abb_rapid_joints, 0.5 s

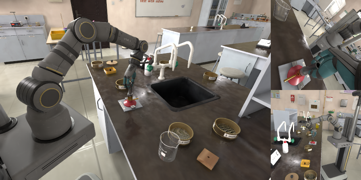R joints -8 44 -21 74 6 101 166, 447 -59 121, 0 0 -100, -100 -3 0, 16, tips 12 23 104, 20 52 104, 5 52 105. Torso joints 570. Camera -61 -490 503, 68 52 -52, 62 -78 2
MoveAbsJ [-8.2,43.6,-20.7,73.7,6.3,101.3,165.7], vmax, fine, tool0;
g_MoveTo 16.4;
Set_thumb [11.6,22.9,104.4];
Set_index [20.0,51.7,104.4];
Set_middle [5.5,52.0,104.8];
Set_torso [570.1];

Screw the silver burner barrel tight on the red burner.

MoveAbsJ [-18.9,28.2,-16.7,97.4,-24.6,76.0,129.2], vmax, fine, tool0;
g_MoveTo 29.2;
Set_thumb [12.5,17.2,104.4];
Set_index [20.0,59.1,104.7];
Set_middle [5.5,60.0,104.8];
